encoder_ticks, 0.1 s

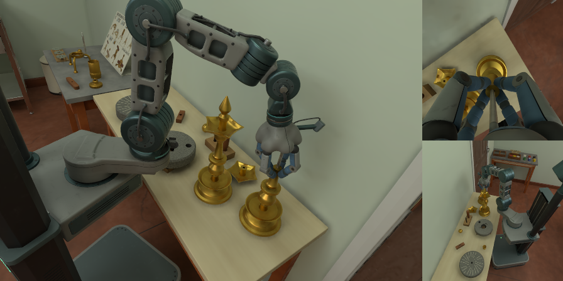R joints 53 11 -2 117 -1 53 127, 322 -446 219, 10 -17 -98, -98 15 -12, 14, tips 0 -17 155, 16 0 157, 0 16 156, -16 0 156. Torso joints 572. Base. Camera -230 -562 698, 68 41 -61, 58 -81 10
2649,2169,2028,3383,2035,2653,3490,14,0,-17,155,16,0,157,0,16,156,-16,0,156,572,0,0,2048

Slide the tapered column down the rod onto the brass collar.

2649,2170,2026,3388,2035,2649,3490,0,0,-8,151,-3,2,146,-3,-4,144,5,2,144,572,0,0,2048
